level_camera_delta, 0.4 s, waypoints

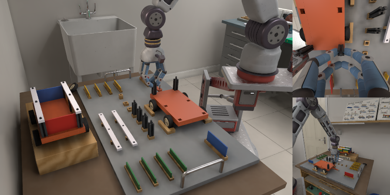R 27 427 901, 1 100 -1, -91 1 -42, 9, tips 18 -13 146, 18 12 146, -18 5 143, -18 -5 143. Base. Camera 546, 0 48 87, 100 -1 0

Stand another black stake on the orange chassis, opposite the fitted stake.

R500502500500500500491t500505498i500492497m500494498r500506498 B500500500
